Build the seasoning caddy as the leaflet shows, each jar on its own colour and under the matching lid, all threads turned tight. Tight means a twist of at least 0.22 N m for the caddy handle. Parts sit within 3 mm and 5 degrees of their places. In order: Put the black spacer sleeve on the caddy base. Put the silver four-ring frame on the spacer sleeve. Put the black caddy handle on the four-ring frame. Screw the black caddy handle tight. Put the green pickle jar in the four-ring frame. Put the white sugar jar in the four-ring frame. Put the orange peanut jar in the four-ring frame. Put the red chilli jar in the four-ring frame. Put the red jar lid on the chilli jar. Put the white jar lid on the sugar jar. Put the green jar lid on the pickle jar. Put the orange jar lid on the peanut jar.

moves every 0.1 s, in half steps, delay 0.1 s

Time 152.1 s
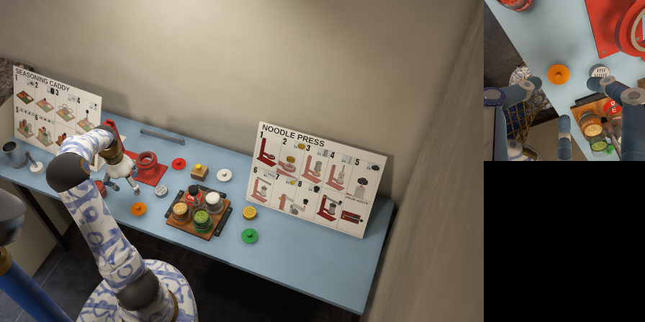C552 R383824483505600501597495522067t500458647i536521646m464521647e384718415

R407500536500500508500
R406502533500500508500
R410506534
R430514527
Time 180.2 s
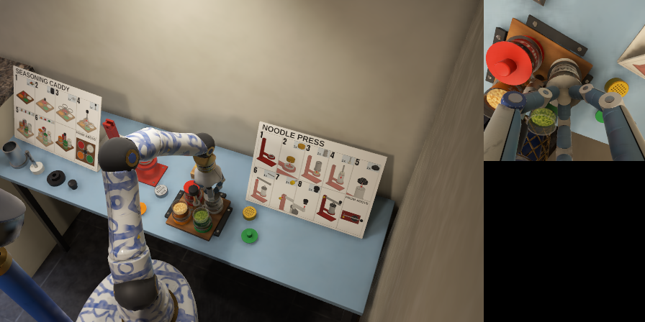C552 R457831474500600500590500456016t500483646i514508646m486508646e414719426

Rt500497500i502501500m498501500
Rt500494500i506504500m494504500
Rt500495501
Rt500496501m495503500
hold
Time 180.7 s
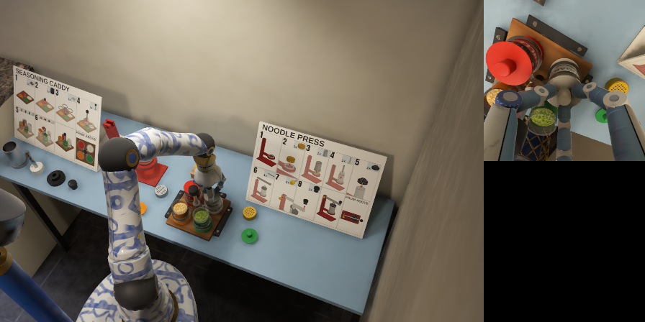C552 R457831474500600500590500456028t500478646i519511646m481511646e414719426

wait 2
R500498500
hold
R500496500
hold
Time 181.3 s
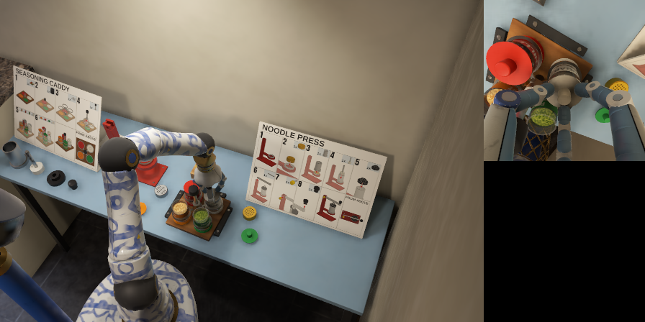C552 R457831474500600500590500456031t500477647i520512646m480512646e414718426

hold
hold
R502478499
R505454495
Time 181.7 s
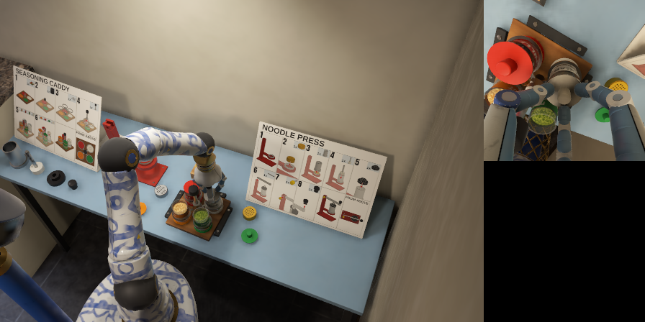C552 R457829474500600500590500456031t500477647i520512646m480512646e414718425

R522438487
R543438473
R563476457
R574518446
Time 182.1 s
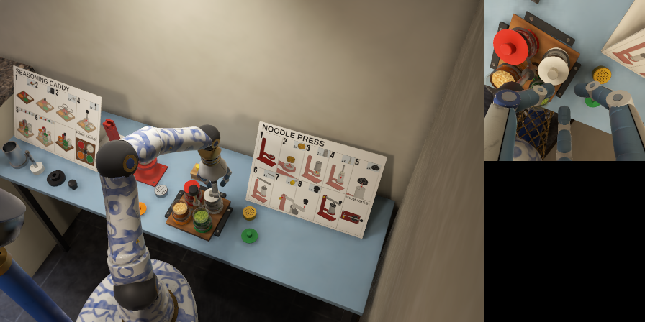C552 R466819468500600500590500456031t500477647i520512646m480512646e417713419

R574542437
R569550432
R562554430
R553556432
